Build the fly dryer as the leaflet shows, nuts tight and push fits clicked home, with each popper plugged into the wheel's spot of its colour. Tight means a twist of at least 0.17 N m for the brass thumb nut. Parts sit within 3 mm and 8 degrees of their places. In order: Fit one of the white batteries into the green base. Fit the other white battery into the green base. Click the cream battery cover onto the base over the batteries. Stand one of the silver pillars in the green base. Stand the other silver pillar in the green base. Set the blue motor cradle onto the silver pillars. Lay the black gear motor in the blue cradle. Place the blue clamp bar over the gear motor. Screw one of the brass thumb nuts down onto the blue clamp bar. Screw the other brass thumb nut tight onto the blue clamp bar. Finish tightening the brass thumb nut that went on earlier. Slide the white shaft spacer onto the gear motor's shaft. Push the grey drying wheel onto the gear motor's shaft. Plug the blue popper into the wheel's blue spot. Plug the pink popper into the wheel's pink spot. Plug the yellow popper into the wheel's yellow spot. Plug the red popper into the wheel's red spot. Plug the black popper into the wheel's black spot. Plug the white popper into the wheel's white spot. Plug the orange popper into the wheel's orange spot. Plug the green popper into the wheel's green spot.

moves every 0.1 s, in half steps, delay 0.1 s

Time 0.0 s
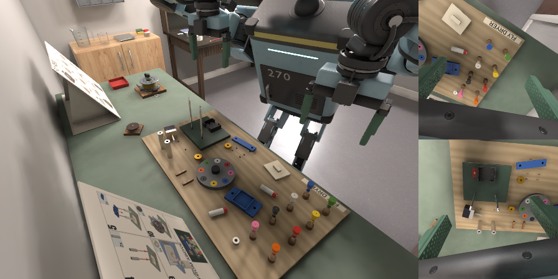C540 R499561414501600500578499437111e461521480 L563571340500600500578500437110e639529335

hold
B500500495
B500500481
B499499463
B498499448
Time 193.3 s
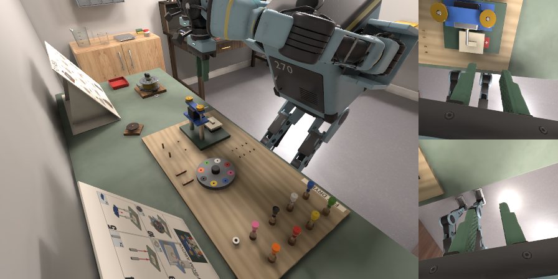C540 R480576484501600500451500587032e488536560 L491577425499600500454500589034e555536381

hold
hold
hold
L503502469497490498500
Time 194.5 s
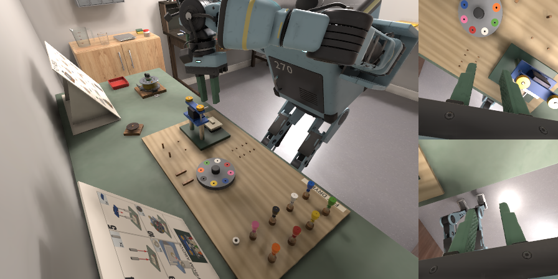C540 R480576485501600500451500587032e488536560 L499577383511598483421519558034e565532366

L519498377479464499500e522496476
L520498375479464499500e518502479
L521498378479466499500e512504484
L521500378478466500500e510504488
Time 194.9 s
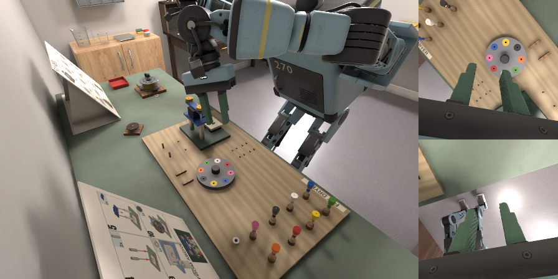C540 R480576484500600500451500587032e488536560 L504577355519594473409527531034e570531361

L520498380476466501500
L517498388476470504500
L516504396478472505500
L516510401476472504500
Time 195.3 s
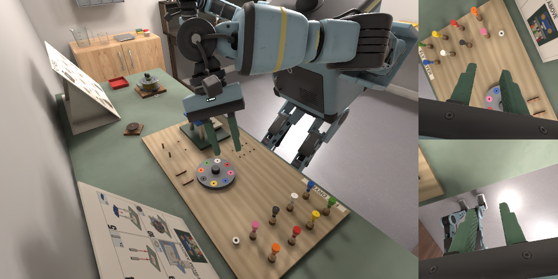C540 R480576484500600500451500587032e488536560 L508576329525589463404528502034e571533358

L514520407476470504500
L512540418472470506500
L510562435471470508500
L505586463471470508500
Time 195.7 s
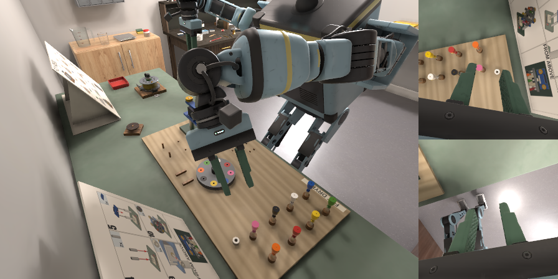C540 R480576485500600500451500587032e488536560 L511583310532583454406522475034e568540359

L501602487473472509500
L501610498473474509500
L501606498475476510500
L500584500480482509500e486548515
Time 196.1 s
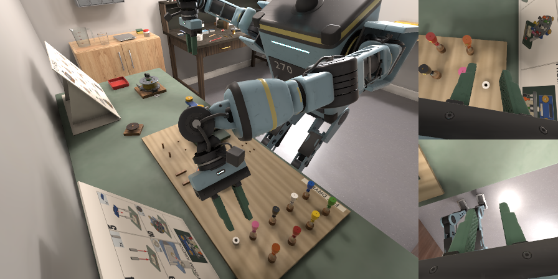C540 R480576485500600500451500587032e488536560 L512605306538574445413508451034e565553358

L500558500484488506500e488530516
L500528500e493516507
hold
hold
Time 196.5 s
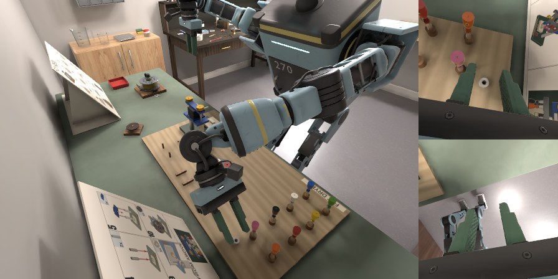C540 R480576485501600500451500587032e488536560 L512616306539571441417500444034e563561361

hold
hold
hold
L500518500499498502500
L500536500501498503500
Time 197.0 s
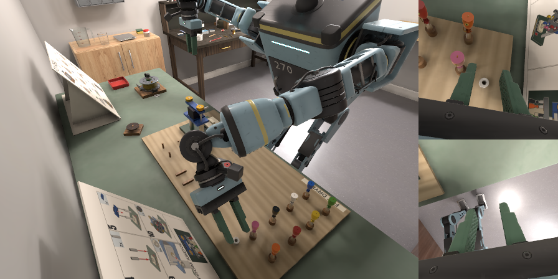C540 R480576485500600500451500587032e488536560 L512616306539571441417500444034e563561361

L501540503
L500532500
L500518500
hold
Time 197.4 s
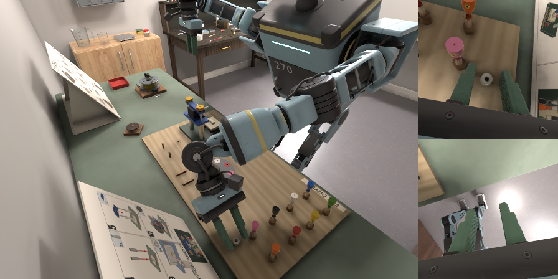C540 R480576484501600500451500587032e488536560 L512624306539571442417499444034e562566362

hold
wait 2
L500500500500500500466
hold
hold
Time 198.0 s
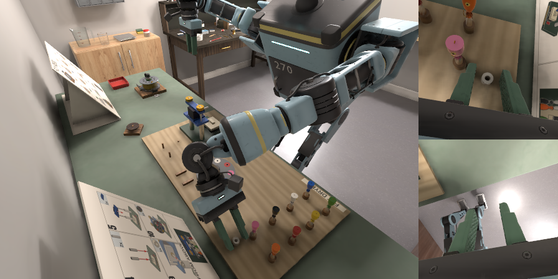C540 R480576484501600500451500587032e488536560 L512624306539571442417499444031e562566362

hold
hold
hold
L500484500499500502500
L497456501498498506500
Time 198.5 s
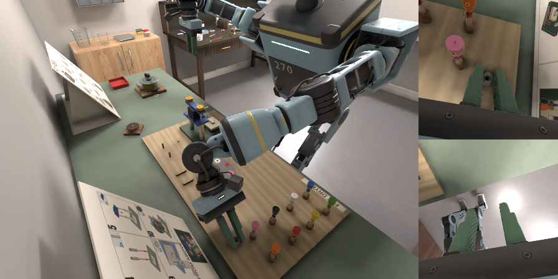C540 R480576484501600500451500587032e488536560 L512624306539571442417499444015e562566362

L498440506499494513500
L499444516498490522500
L497460534496486528500
L496476559496484533500e538452470
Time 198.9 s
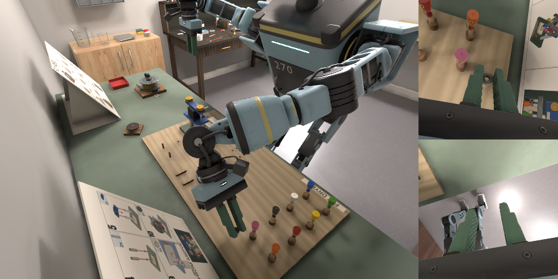C540 R480576485501600500451500587032e488536560 L512613308534574442420490441015e567557356

L497486586497482538500
L498488608498478544500
L496488621501474550500
L495486627503472552500e523480486
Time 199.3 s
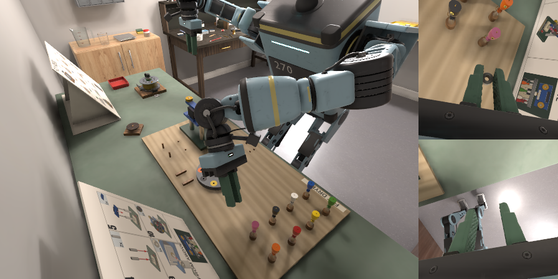C540 R480576485501600500451500587032e488536560 L511609326519580443435466432015e576548349

L494486629504470553500e508484498
L492484628505470551500e502490501
L493484626508472550500e493492507
L493484626511472550500
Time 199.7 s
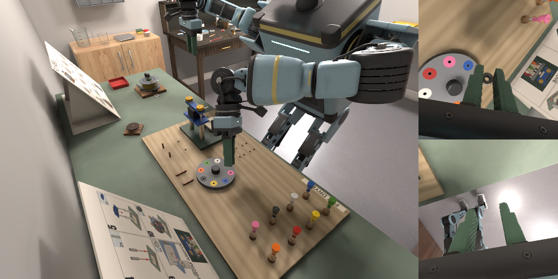C540 R480576485501600500451500587032e488536560 L510605354498584446470448420015e579544348

L495484627513470551500
L495484627515470550500
L493484626518472550500e460504534
L493482626518472550500e453500544
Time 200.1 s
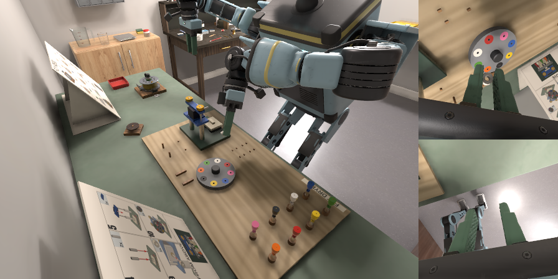C540 R480576484501600500451500587032e488536560 L509601381476584451508451413015e574544352

L493484626519472548500
L493486622521474545500
L494488603521478542500
L489498576520482536500e467494548
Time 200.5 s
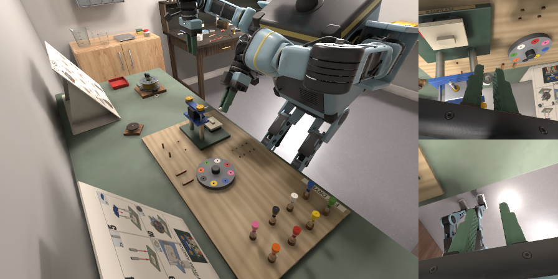C540 R480576485501600500451500587032e488536560 L508598409456578456541473413015e563546363

L481512545518486531500e482484531
L473522513515488524500
L474522495511492516500
L487510494506496509500
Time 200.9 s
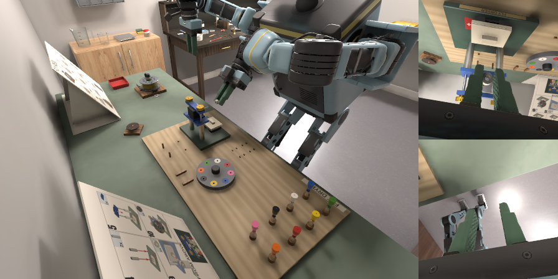C540 R480576485501600500451500587032e488536560 L504600420443572459555496416015e558546370

hold
hold
hold
L487502487
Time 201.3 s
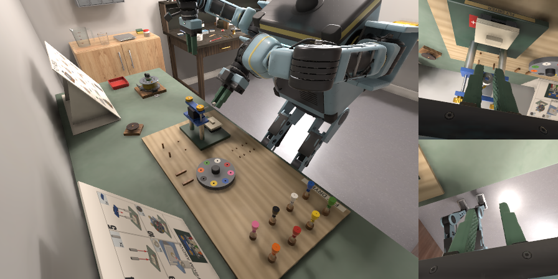C540 R480576485500600500451500587032e488536560 L502601420441570460556501417015e558548369

L475502479
L479500484
L488500492
L493500496
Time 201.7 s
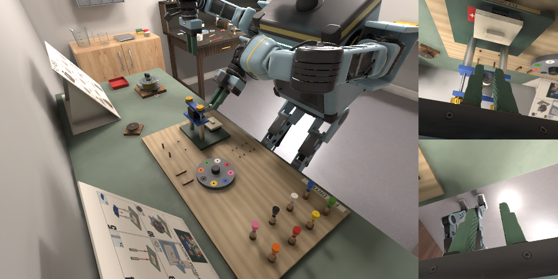C540 R480576484501600500451500587032e488536560 L498601417441571460556500417015e559548367

L495500497
L493500496
L493500493
hold
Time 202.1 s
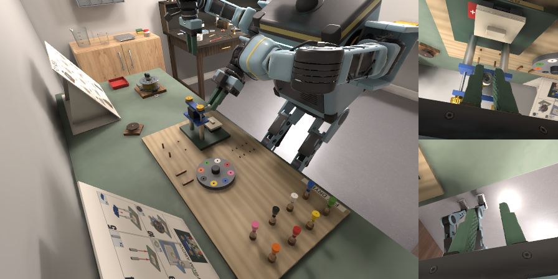C540 R480576485500600500451500587032e488536560 L497601416441570460556500417015e559549367

hold
hold
L488500492
L479500484
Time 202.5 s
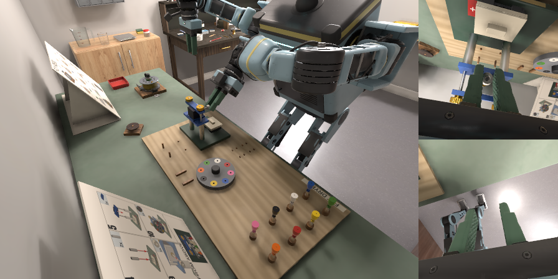C540 R480576485501600500451500587032e488536560 L496601415441570460556500417015e559549367

L477500483e503498495
L483502486e503492499
Re500496500 L488500490498500499500e500496500
L488502492
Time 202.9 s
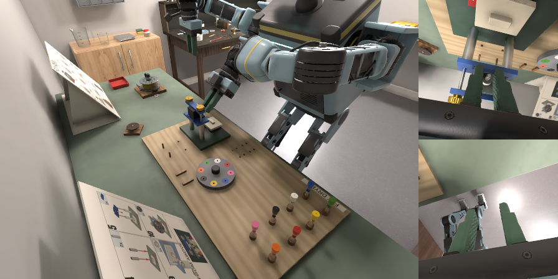C540 R480576485501600500451500587032e488536560 L492601412441570460556500417015e560548366

hold
hold
hold
L495500497500500500526
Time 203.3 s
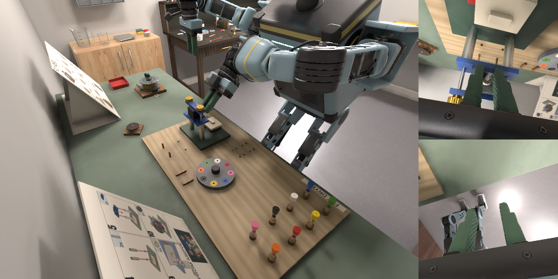C540 R480576485500600500451500587032e488536560 L491601412442571460556500417015e560548366

hold
hold
L500500500
L503498502
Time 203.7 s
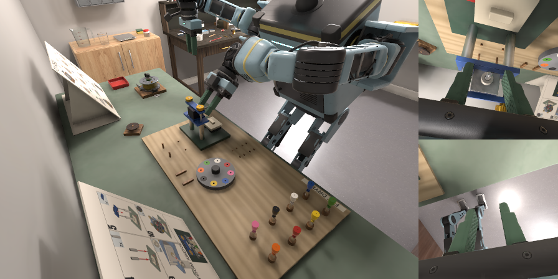C540 R480576484501600500451500587032e488536560 L491601411442571460556499417041e560548366

L519486512
L533472523
L539464528496504495500
L540462526490510486500
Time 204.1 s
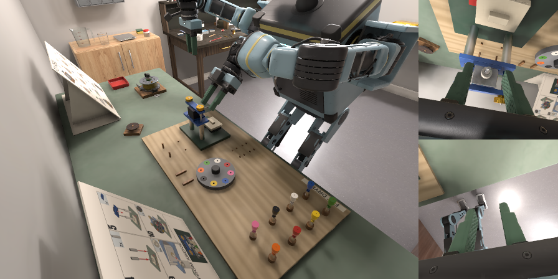C540 R480576484501600500451500587032e488536560 L496597415442571460556499417041e560547366

L530468512485516479500e502460511
L521476497484520473500
L511484476483522470500
L504492460483524468500
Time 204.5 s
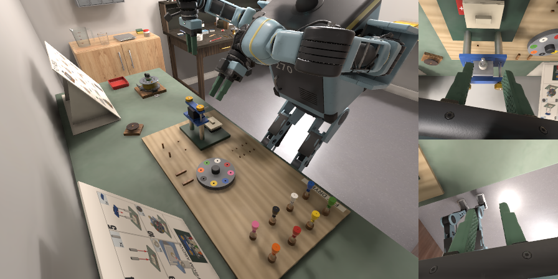C540 R480576485501600500451500587032e488536560 L502591416449576459543481411041e560539368

L500504441480528461500
L499514423478536453500e527486472
L497522408476544444500e529482473
L496530398478552438500
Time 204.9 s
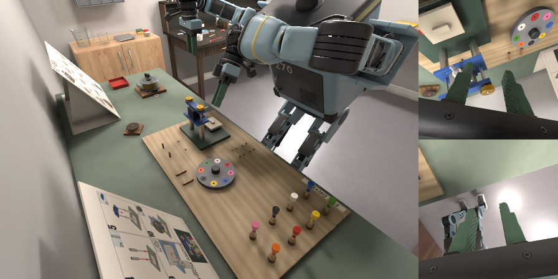C540 R480576485501600500451500587032e488536560 L502592402465583457510458410041e565536363

L496534398482554436500
L498538399484556435500
L500534400488556438500e503504495
L499530402492556438500e496504502
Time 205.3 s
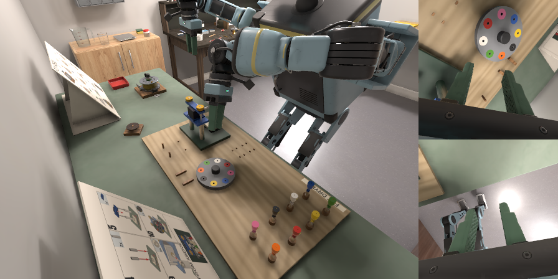C540 R480576484501600500451500587032e488536560 L501600379489589456452456424041e569538358

L499528409496554440500
L500534429499548445500
L501540451501542453500
L503542473503534462500
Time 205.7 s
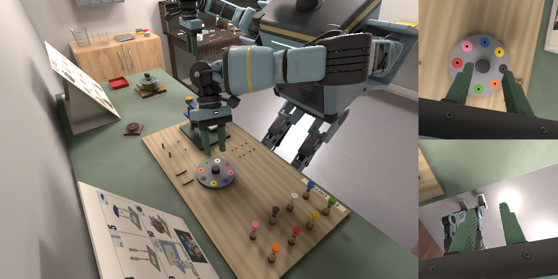C540 R480576484500600500451500587032e488536560 L501607361511588454414485451041e567541359

L502534489503524473500
L501516498500510488500
L500504500499502497500
hold
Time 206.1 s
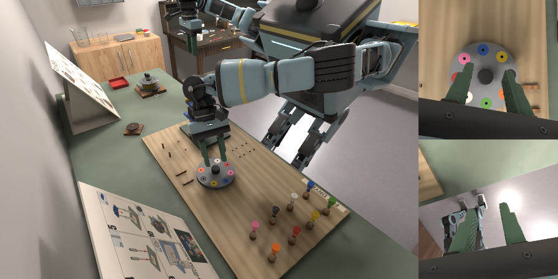C540 R480576484501600500451500587032e488536560 L501612359519587454407500463041e563546362

hold
L500518500
L500536500
L500542500
L500534500e495512504
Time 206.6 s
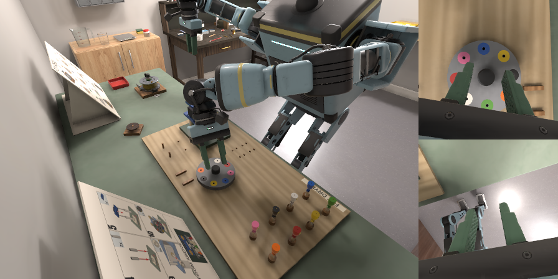C540 R480576485500600500451500587032e488536560 L501617359519587454407500463041e563549362

L500518500
hold
hold
R500500500500500500468 L500500500500500500460
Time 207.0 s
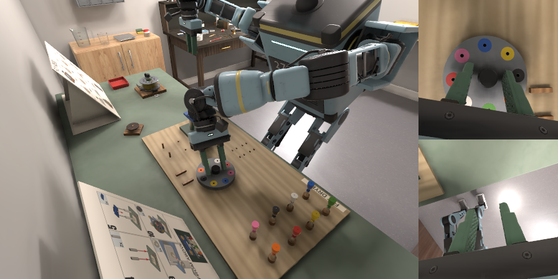C540 R480576485501600500451500587032e488536560 L501621359519587454407500463041e562551363

hold
hold
hold
hold
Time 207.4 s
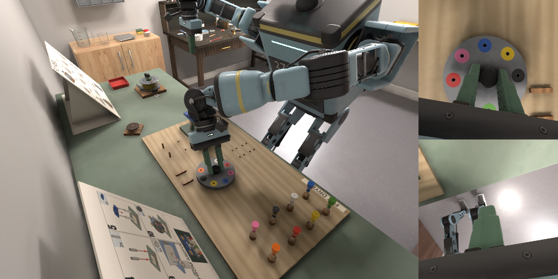C540 R480576485501600500451500587000e488536560 L501621358519587454407500463025e562551363

hold
R502498482500492500500 L500484500501500503500
R507498452500476500500 L498458499498498506500
R505500429500464500500 L498434503496490514500
R495504419500456500500 L500420512494480525500
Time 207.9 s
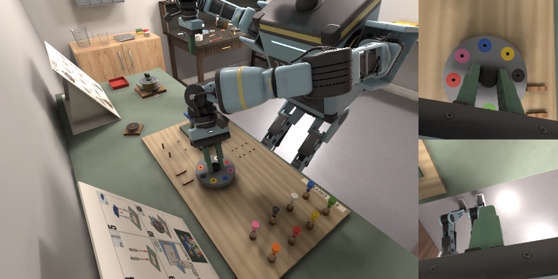C540 R481576480501600500444500583000e486534556 L501617359517587453407498463024e563548362

R480512416500452500500 L500408522492476535500e526438488
R464520420500452500500 L501406529491474540500e529436492
R450526418499450502500e481502419 L501406539495472542500e527442496
R439532409499442502500e482508410 L503406544495470544500e526446500
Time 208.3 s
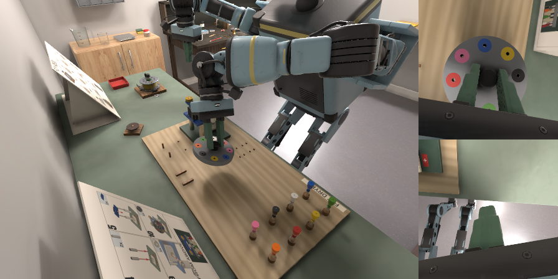C540 R477578462501600501419500558000e481532538 L501597363503587450419473449024e569536359

R440532405499442502500e485514405 L505406555497466550500e522446507
R449530413500446500500e490518411 L507412571499464554500e519450512
R471520422499452502500 L511428587502464556500e510454521
R496512424499456502500 L514454604504466557500e497462531
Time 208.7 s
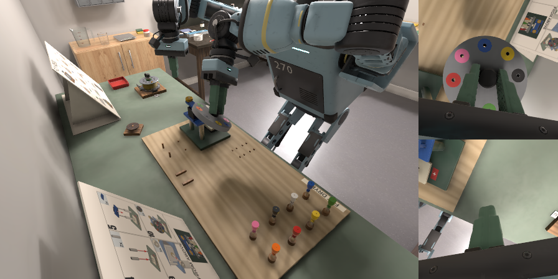C540 R465585441501600501402501519000e477535518 L502577375484583446449446433024e574524360

R518504419499454502500 L516480612506468558500e482474539
R532500409499450502500 L516506612508468558500e468488546
R539502402499446502500 L516532605511470557500e458502551
R545502393500442500500 L513556594516472557500e448520555
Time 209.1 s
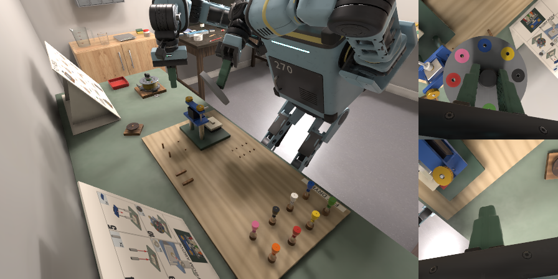C540 R468586423500600500401500483000e479536500 L506572399463573442494436423024e571518369

R540500404500450500500 L511568576516476553500e448532552
R533500426500462500500 L508570555514480545500e453536548
R518500457499476502500 L500568540515484540500e459540542
R506500483497490501500 L494568532515484540500e464532546
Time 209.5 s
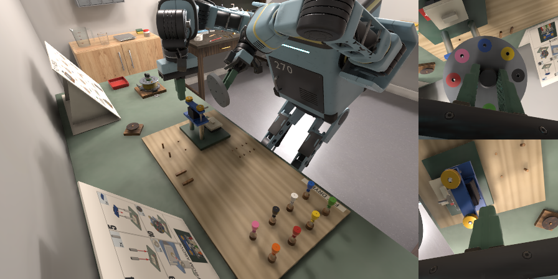C540 R477587403501600501415501448000e487538479 L508585416447561441532450420024e560524380

L487564520514486537500e471524545
R499500502500500500500 L478550505513490532500e478530526
L482532495509494523500e487524509
L492514495e496512500
